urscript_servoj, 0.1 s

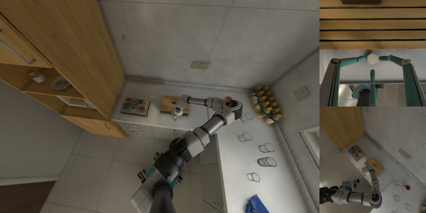R joints 53 110 -81 117 -99 57 7, 262 -526 41, 6 -9 -99, -99 -10 -5, 48, tips 0 -33 199, 26 15 198, -26 14 199. Torso joints 367. Base. Head -46 59. Camera 45 -60 1077, 36 -37 -86, -72 -70 0
servoj([0.9179, 1.9163, -1.4158, 2.0470, -1.7204, 0.9954, 0.1226])
rq_move(185)
set_thumb([0.000, -0.033, 0.199])
set_index([0.026, 0.015, 0.198])
set_middle([-0.026, 0.014, 0.199])
set_torso([0.367])
set_base([0.000, 0.000, 0.0000])
set_head([-0.7991, 1.0262])

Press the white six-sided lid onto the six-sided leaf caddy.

servoj([0.8992, 1.8842, -1.4431, 2.0266, -1.7516, 0.9567, 0.1359])
rq_move(188)
set_thumb([0.000, -0.032, 0.199])
set_middle([-0.026, 0.015, 0.199])
